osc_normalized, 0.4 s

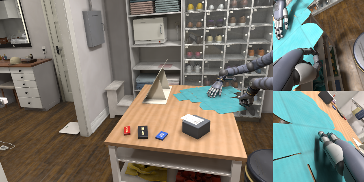R 544 -101 810, 14 14 -98, 37 91 19, 30, tips 56 104 74, 26 143 97, 4 154 101, -17 145 97, -39 122 87. L 353 183 853, -8 17 -98, -40 90 19, 0, tips 33 -78 95, 29 -110 121, 5 -40 64, -10 -37 59, -22 -37 54. Base. Camera 648 1600 1523, 31 -88 -36, -95 -31 -7

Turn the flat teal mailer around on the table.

[0.000, 0.000, 0.000, 0.000, 0.000, 0.000, 0.45, 0.000, 0.000, 0.000, 0.006, 0.006, -0.001, 0.004, -0.005, 0.007, 0.000, 0.000, 0.000, 0.000, 0.000, 0.000, 0.003, 0.012, -0.001, 0.000, 0.000, 0.000, 1.00, 0.000, 0.000, 0.000, 0.000, 0.000, 0.000, 0.000, 0.000, 0.000, 0.000, 0.000, 0.000, 0.000, 0.000, 0.000, 0.000, 0.000, 0.000]
